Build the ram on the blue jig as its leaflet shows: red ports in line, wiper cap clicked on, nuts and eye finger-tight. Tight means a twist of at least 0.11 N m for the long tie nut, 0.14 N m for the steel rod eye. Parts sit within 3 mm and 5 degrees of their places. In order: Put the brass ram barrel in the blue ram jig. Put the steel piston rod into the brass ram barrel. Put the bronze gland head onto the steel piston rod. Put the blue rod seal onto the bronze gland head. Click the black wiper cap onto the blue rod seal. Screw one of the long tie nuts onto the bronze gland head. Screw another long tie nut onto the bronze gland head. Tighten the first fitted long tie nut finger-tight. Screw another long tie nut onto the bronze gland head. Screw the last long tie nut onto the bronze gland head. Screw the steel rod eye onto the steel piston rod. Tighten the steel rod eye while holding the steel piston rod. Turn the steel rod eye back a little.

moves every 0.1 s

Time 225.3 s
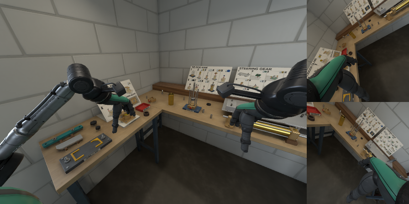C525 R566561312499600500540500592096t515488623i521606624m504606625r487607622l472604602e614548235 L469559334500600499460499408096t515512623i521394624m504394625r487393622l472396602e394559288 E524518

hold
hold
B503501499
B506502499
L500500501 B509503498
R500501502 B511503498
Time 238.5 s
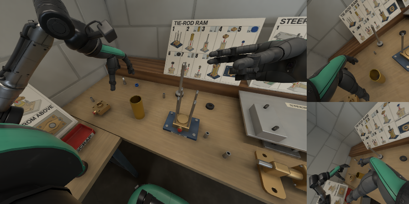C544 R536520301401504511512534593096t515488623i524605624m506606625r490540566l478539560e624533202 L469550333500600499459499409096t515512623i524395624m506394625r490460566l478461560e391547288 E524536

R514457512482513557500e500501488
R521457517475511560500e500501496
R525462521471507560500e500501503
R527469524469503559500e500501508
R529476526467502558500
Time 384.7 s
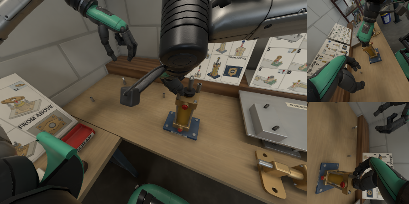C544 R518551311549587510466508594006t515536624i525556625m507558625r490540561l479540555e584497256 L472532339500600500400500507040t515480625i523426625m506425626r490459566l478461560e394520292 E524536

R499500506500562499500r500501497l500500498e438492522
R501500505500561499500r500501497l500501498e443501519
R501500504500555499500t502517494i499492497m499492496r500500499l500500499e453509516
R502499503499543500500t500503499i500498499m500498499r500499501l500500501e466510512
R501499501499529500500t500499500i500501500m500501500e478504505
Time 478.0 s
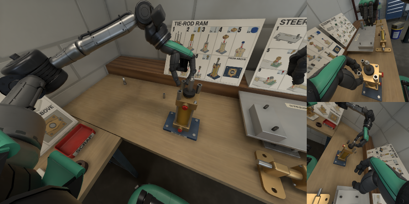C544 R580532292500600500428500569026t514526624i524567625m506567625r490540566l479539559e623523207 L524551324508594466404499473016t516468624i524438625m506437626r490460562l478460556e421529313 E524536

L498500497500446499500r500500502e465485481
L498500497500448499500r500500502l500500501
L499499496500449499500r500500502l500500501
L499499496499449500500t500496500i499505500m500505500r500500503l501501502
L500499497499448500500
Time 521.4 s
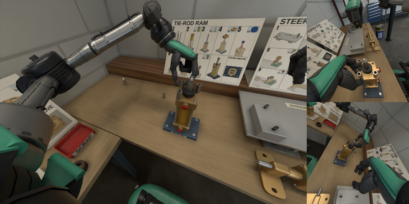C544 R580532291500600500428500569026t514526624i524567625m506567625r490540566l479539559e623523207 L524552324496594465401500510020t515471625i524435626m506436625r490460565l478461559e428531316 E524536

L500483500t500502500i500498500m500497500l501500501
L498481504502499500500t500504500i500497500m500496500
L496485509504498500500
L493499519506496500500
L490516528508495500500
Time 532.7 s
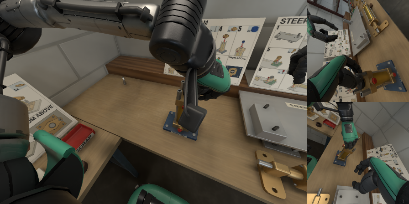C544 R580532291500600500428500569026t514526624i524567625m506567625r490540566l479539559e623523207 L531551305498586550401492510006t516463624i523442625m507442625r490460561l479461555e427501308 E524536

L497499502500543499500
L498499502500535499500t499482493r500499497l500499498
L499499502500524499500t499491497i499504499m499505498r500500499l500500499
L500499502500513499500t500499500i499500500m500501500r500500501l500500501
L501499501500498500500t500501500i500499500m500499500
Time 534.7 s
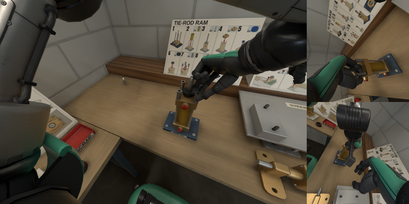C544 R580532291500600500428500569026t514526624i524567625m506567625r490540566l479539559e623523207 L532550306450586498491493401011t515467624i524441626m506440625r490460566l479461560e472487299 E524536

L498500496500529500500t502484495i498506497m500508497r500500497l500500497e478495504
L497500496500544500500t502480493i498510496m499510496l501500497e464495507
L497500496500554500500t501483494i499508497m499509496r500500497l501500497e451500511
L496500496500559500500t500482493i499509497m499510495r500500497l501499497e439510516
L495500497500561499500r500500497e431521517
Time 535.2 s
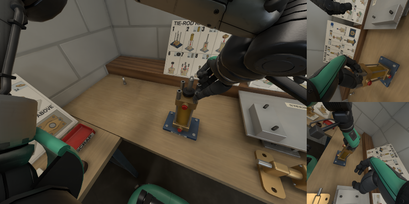C544 R580532291500600501428500569026t514526624i524567625m506567625r490540566l479539559e623523207 L531551306458586529433492426007t516464624i524442625m506442625r490460562l479461556e453487304 E524536

L494500498500562499500r500500497l500500498e427531514
L494499499501561499500r500500497l500500498e429538509
L495499500501556499500e440541505
L496499502500550499500e455538502
L497499502500543499500t500490497i499504499m500505498e469532501
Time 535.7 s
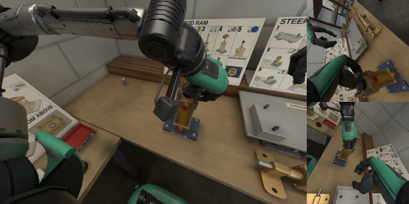C544 R580532291500600500428500569026t514526624i524567625m506567625r490540566l479539559e623523207 L531551305507586550404492527007t516464624i524443625m506442625r491460558l479460553e422504308 E524536

L498499503500535499500t500499500i500501500m500501500r500500501
L499499502500525499500t500501500i500499500m500499500l500500501
L500499502499513500500t500501500i500499500m500498500
L501500501t499501499i500498499m500498499
Li500498500m500498500
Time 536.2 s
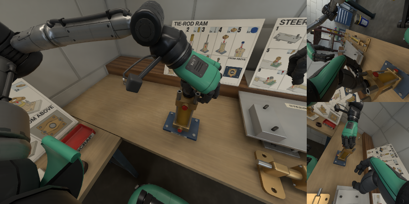C544 R580532292500600500428500569026t514526624i524567625m506567625r490540566l479539559e623523207 L531551306525586543421493560012t516467624i524440625m506440625r491460559l479460553e417512309 E524536

L500500500500500500500t499501500i500498500m500498500
L500500500500492500500t499500500i500499500
L502500499500476500500
L503500498500462500500t500501500r500500502l500500502e517470496
L504500497500454500500
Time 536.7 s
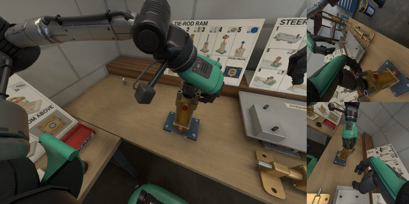C544 R580532292500600500428500569026t514526624i524567625m506567625r490540566l479539559e623523207 L531552306512587549407493535015t515468624i524439625m506438625r491460560l479460554e421506308 E524536

L504499498500451500500r500500502
L505499500500447500500e554461495
L505499502500442500500i499499500r500500502l500500502e565461490
L505499502500439500500e571468486
L505499502500438500500i500499501m500499500r500500502e570478484
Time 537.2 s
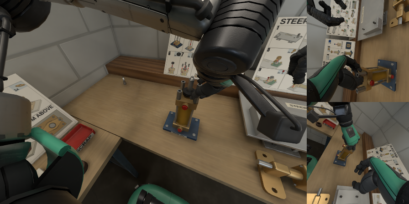C544 R580532291500600500428500569026t514526624i524567625m506567625r490540566l479539559e623523207 L531551306467587537417493445016t516469624i524438625m506438625r491460563l478460557e448488304 E524536

L504500503500440501500t499496500i500503501m500505500r499499503l500501503e563488484
L503499504501444501500e554496486
L501499503501455501500t500496500i500506500m500505500e540502490
L500499502500470501500t500501500i500507500m500505500r500500501
L499500500500492501500t501495499i499503499m500503499
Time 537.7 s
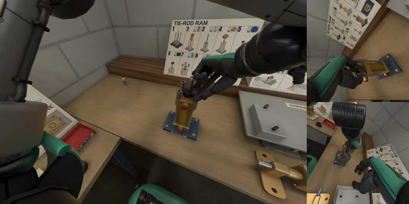C544 R580532291500600500428500569026t514526624i524567625m506567625r490540566l479539559e623523207 L531551306450587501487493401010t514467625i524442627m506442626r490460566l478461560e471486299 E524536

L499500497500515500500t502484495i498507497m500507496r500500498l501499498
L498500495500535500500t504473490i497511495m499511494r500500497e473495505
L497499495500549500500t504472488i497514494m499513493r500500497l501499497e458497509
L496499496501557500500r500500497e446505513
L496499496500560500500i498516493r500500497l501500498e436514516
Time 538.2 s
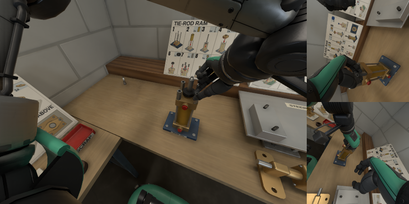C544 R580532292500600501428500569026t514526624i524567625m506567625r490540566l479539559e623523207 L531551306459586529433493426006t516463624i523441626m506444625r490460563l479460557e456486302 E524536

L496499497500560500500t502475489r500500497l500500498e431524515
L495500498500560499500r500500497l500500498e430535512
L495500499500558499500e435540507
L495499500500553500500i496515494m500511494r500499497l500499498
L496499501500547500500
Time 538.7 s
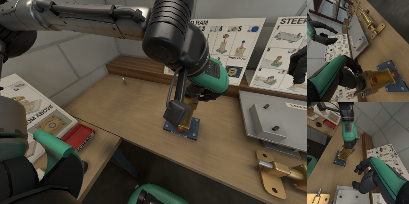C544 R580532291500600500428500569026t514526624i524567625m506567625r490540566l479539559e623523207 L531551306503586550402492519006t516464624i525441625m506444625r490459559l479460554e424502307 E524536

L497499501500538499500
L498499501500530499500t501481492i497512495m499509495l500500499
L499499500500518500500t500493498i499504499m499503499l501500500
L500499500500506500500t500501500i500499500m500499500r500500501l500500501
L501499499500488501500t500501500i501499500m500499500e503489498
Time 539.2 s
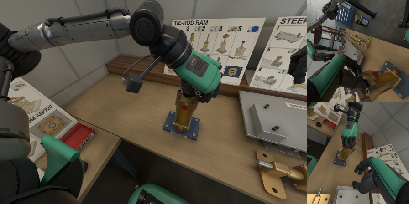C544 R580532291500600500428500569026t514526624i524567625m506567625r490540566l479539559e623523207 L531551306525586544420494559009t516465624i524440626m506443626r490459557l479459553e417512308 E524536

L502500498500473501500t500501500i500498500m500498500
L503500498500462501500t500502500i500498500m500498500
L504500498500456500500t500503500i500497500m500497500e531465497
L505499499500450500500e545460496
L505499500500444500500t500501500e559458493
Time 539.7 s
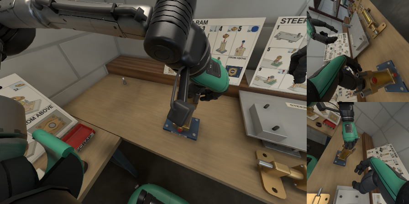C544 R580532291500600500428500569026t514526624i524567625m506567625r490540566l479539559e623523207 L531551306493587549400492498016t516469624i525437626m506439626r490459558l478459553e429497307 E524536

L505499501500440500500i499500500m500498500r500500502l501501502e569463489
L505500502500438500500r500500504l501501504e572470485
L504500503500439501500t499500500i499501500r500501503e570481483
L504499504501440501500r500500502l500501504e563490483
L502500503501447501500t499495500i500506499m500506499r500500504e551499487
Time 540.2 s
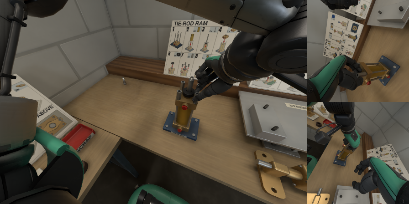C544 R580532292500600500428500569026t514526624i524567625m506567625r490540566l479539559e623523207 L531551306454587518452492413017t515469624i524437626m506437626r490460562l479461558e462485300 E524536

L501500502501459501500t500495500r500500504
L500499502500474501500t500495500i500506500m500506500
L499499500500487501500t500499500i500501500m500501500
L499500499500503500500t502489496i499505498m500505497r500500499l500500499
L498500497500520500500t503479491i498510495m500510494r500500497l501500497
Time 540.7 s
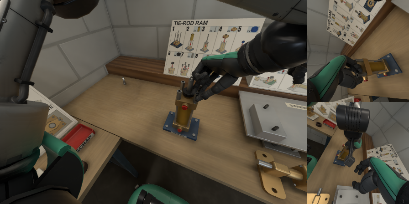C544 R580532291500600500428500569026t514526624i524567625m506567625r490540566l479539559e623523207 L531551306450586499489493401009t515465624i524441626m506441626r490460566l478461559e471486298 E524536

L498499496500537500500t504473488i497514494m499513493e471494505
L498499496501549500500t503475489r500500497l501499497e458496508
L497499496501556500500r500500497e446504513
L496499497500559500500i497512495r500500497l500499498e436514516
L495499498500561500500r500500497l500500498e429525516
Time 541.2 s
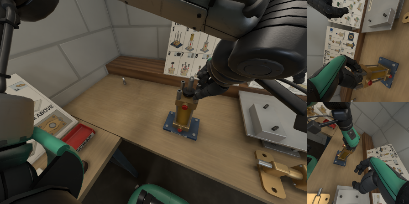C544 R580532291500600500428500569026t514526624i524567625m506567625r490540566l479539559e623523207 L531551306465586537419492442005t516462623i524442625m505443625r490460561l479460555e449487303 E524536

L495499499500561499500e428536513
L495499500500558499500r500499497l500499498e435539507
L496499501500552499500
L497499501500547499500
L498499501500539499500r499499499l500499499
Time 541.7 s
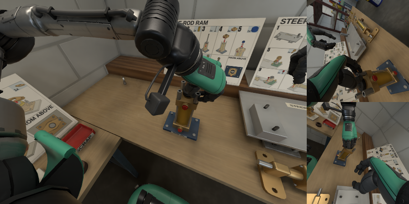C544 R580532291500600500428500569026t514526624i524567625m506567625r490540566l479539559e623523207 L530551306511586549406492534005t516462623i524442625m505443625r491459557l479459552e420505307 E524536

L499498501500530499500t501482493i498509497m500509495
L500498501500518500500t500494498i499503499m500503499r500500499
L501499500500506500500t500501500i500499500m500499500r501501501l500501501
L502499499500488500500i500499500m500499500
L503499498499472500500t499501500i500499500m500498500e510477496
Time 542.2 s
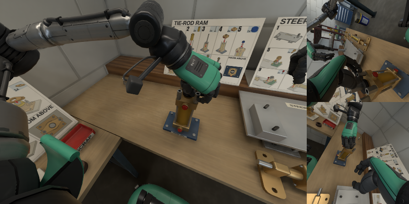C544 R580532291500600500428500569026t514526624i524567625m506567625r490540566l479539559e623523207 L530551306523586546417493555009t517464624i525439625m505441626r491459557l478459552e417510308 E524536

L504499498499461501500t499502500i500498500m500498500
L504500498499456501500
L505500499499450500500t500500499e545462496
L505500500500444500500i500501500e559458492
L505499502500440500500e569462488
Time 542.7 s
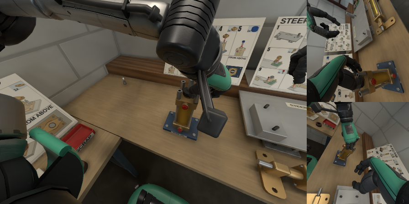C544 R580532291500600500428500569026t514526624i524567625m506567625r490540566l479539559e623523207 L531551306483587547403493478013t516466623i525438625m505439626r491459558l478459552e435492305 E524536

L505499502500438500500e573470484
L505500503500439501500e570481483
L503500503500440501500e564492484
L502500503500447501500t499504501i499504500m501505499r499501508l501502507
L501500502500459501500
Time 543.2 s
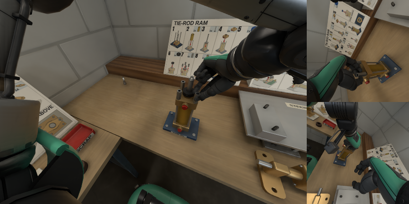C544 R580532291500600500428500569026t514526624i524567625m506567625r490540566l479539559e623523207 L531551306452587510468493406013t516467623i525440625m505440625r491460560l478460554e466484299 E524536

L500500502500474501500i499504500m501502500
L499500500500487501500t500498500i499500500m500501499
L499500498500503501500t501489497i499504498m500506497r500499499l500499499e499497498
L498500496500520501500t502479493i498509496m500510495r500500497l500500497e486494500
L498499495500537500500t502476490i498512495m499513493r500500497l501500497e471494505
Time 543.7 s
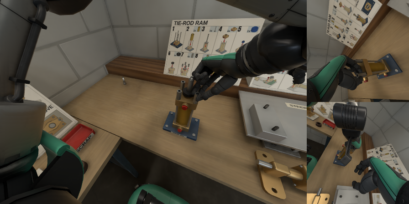C544 R580532291500600500428500569026t514526624i524567625m506567625r490540566l479539559e623523207 L531551306450586504480493402007t516464623i524443625m506442625r490460564l479461558e469484297 E524536

L497499495500550500500m499513493r500500497l501499497e456499511
L496499495500558500500i498512495m499514493r500500497l501499498e444506515
L495499496500561500500t500480492l500500498e434515517
L494499497500562500500r500499497l500500498e428525516
L494499498501562499500l500500498e427535513
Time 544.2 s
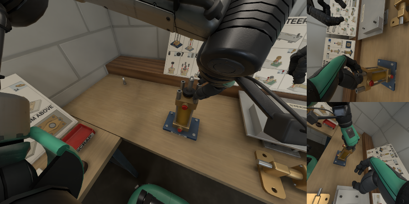C544 R580532291500600500428500569026t514526624i524567625m506567625r490540566l479539559e623523207 L531551306474586543408492461005t517463622i524444624m505443625r490460560l479460554e442489304 E524536

L494499500501558499500e434541509
L494499501500553499500i497511496r500499498l500499498e447540504
L496499502500547499500t499484494i498509497m500511495l500499499
L497499503501539499500t500494498i499504499m500504498r499500500
L498499503501531499500t500501500i501500500m500499500r500501501l500501501
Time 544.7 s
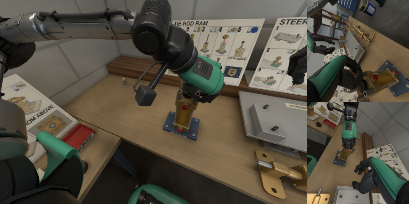C544 R580532292500600500428500569026t514526624i524567625m506567625r490540566l479539559e623523207 L530552306514587548409492541005t517463623i524444625m505443625r490458557l478459552e419507307 E524536

L499499502500519499500t500501500i500499500m500499500
Lt499501500i500499500m500498500
L501499501500502500500t499501499i500499499
Li500499499
hold
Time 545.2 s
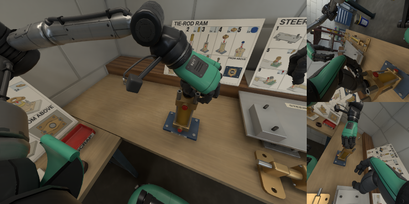C544 R580532292500600500428500569026t514526624i524567625m506567625r490540566l479539559e623523207 L531551306525586544421493560011t518466622i525441624m505440625r490460558l478460553e417511308 E524536

L500500500500498500500t499500500
L501500499500484500500
L502500499499468500500e511475495
L504500498499457500500
L504499498500453500500t500499500
